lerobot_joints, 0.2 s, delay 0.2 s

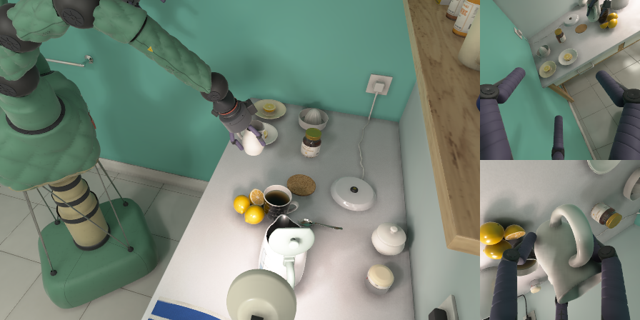R joints 32 23 22 82 -11 16 11, 601 -496 189, 48 -7 -88, 55 80 24, 73. L joints -4 -7 27 116 78 27 58, 501 32 417, 52 -70 -50, -79 -61 2, 102. Torso joints 261. Camera 169 -1190 869, 35 64 -69, 88 -48 1
{"right_j1.pos": 32.0, "right_j2.pos": 23.3, "right_j3.pos": 22.0, "right_j4.pos": 82.1, "right_j5.pos": -11.1, "right_j6.pos": 16.0, "right_j7.pos": 10.6, "right_grip.pos": 71, "left_j1.pos": -3.9, "left_j2.pos": -7.5, "left_j3.pos": 27.0, "left_j4.pos": 116.4, "left_j5.pos": 78.1, "left_j6.pos": 27.4, "left_j7.pos": 58.2, "left_grip.pos": 100, "t1.pos": 260.5}

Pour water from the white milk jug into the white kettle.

{"right_j1.pos": 33.1, "right_j2.pos": 22.8, "right_j3.pos": 23.3, "right_j4.pos": 75.6, "right_j5.pos": -24.9, "right_j6.pos": 21.5, "right_j7.pos": 39.8, "right_grip.pos": 63, "left_j1.pos": -3.9, "left_j2.pos": -7.5, "left_j3.pos": 27.0, "left_j4.pos": 116.4, "left_j5.pos": 78.1, "left_j6.pos": 27.4, "left_j7.pos": 58.2, "left_grip.pos": 100, "t1.pos": 260.6}
